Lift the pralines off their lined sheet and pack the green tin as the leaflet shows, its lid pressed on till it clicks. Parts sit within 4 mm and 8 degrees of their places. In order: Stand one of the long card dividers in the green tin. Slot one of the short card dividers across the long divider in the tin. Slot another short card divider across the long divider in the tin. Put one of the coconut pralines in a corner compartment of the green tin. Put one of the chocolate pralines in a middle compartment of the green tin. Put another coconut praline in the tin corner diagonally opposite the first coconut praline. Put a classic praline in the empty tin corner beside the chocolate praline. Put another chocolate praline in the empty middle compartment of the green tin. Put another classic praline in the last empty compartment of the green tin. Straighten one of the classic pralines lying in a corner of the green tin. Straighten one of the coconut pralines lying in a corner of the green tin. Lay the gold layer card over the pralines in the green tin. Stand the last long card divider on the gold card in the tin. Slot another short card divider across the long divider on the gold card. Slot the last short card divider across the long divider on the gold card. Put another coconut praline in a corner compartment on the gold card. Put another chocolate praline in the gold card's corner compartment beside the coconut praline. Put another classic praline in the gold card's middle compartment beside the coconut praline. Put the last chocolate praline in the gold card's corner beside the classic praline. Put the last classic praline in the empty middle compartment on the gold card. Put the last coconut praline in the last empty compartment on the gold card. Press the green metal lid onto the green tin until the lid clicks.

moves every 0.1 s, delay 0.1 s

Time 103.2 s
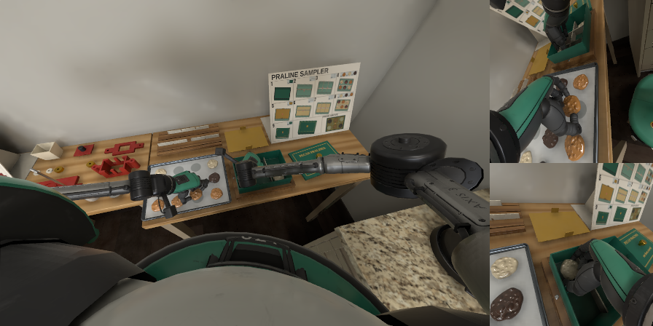C556 R496644341471594520553498584028t512518624i514578625m507543570r491541562l479540557e570563289 L453644311500600499427500432025t516480606i516425608m506456567r490459559l479459553e375548259 E508556

hold
Rt503494500i500502500e503513492
R497500498e506527482
R497500498t504493500i500503500e506533477
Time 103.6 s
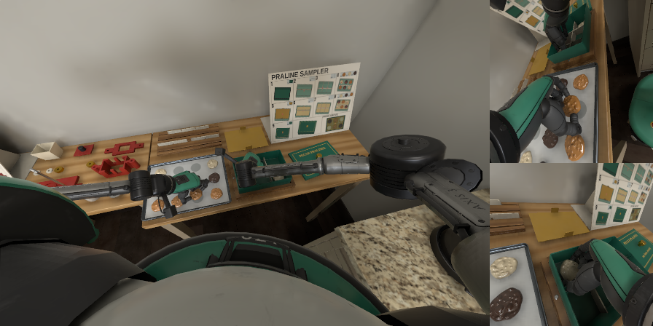C556 R496644341472594520553498585029t512516624i515578625m507543570r491541562l479540557e571565288 L453644311500600499427500432025t516480606i516425608m506456567r490459559l479459553e375548259 E508556

Re503534475
Re500533474
Rt504492500e496531472
R496500499t504491500e493530471
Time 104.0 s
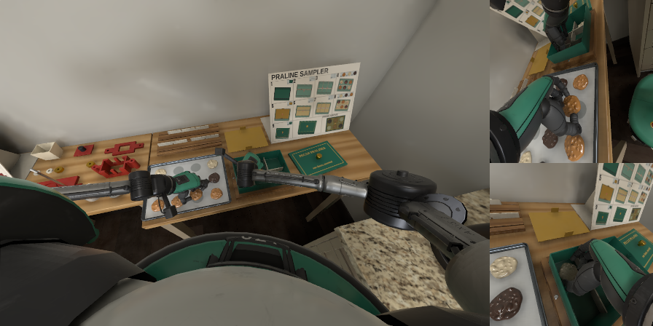C556 R496644341472594519553499585029t513517624i515579625m507543570r491541562l479540557e573578278 L453644311500600499427500432025t516480606i516425608m506456567r490459559l479459553e375548259 E508556

Re490529470
R496499498501500500500t505491500i501503500e487528469
Rt505491499e483525468
R496498498t505490499e482521470
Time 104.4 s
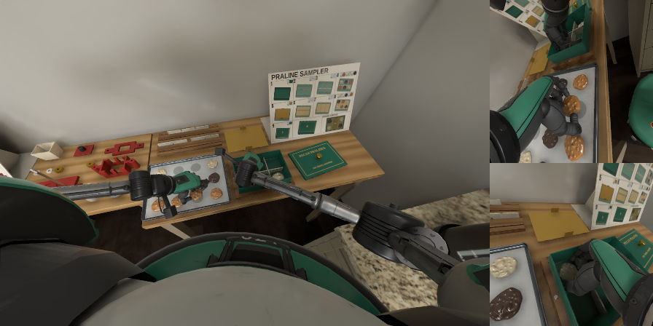C556 R497644341472594519553499585030t513516624i514579625m507543570r491541562l479540557e569590265 L453644311500600499427500432025t516480606i516425608m506456567r490459559l479459553e375548259 E508556

R498489497e491512481
R500480496501499500500
R500477496501494499500t504493501i500501500m500500504r500499504l500499503
R500478497501489497500t501500501i500497500m500500502r500500502l500499502
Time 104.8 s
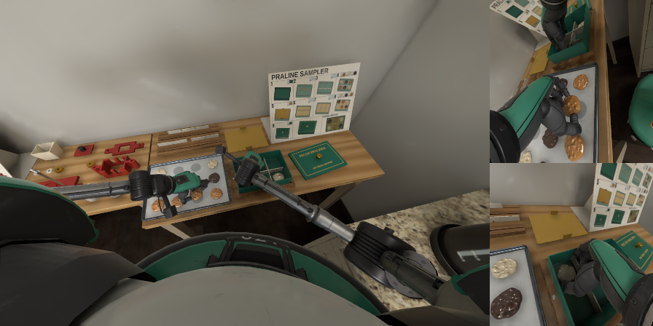C556 R497640340472594519553498585034t514514623i515581625m507543570r491541562l479540557e567596257 L453644311500600499427500432025t516480606i516425608m506456567r490459559l479459553e375548259 E508556

R502479499501485496500t499503501i500496500r499500500l500500501
R506481501501483495500m500500498l500500498
R512486502501482495500t499501500i500501500m500500502r500500502l500500501
R518491502501482496500r500500502 L502498501
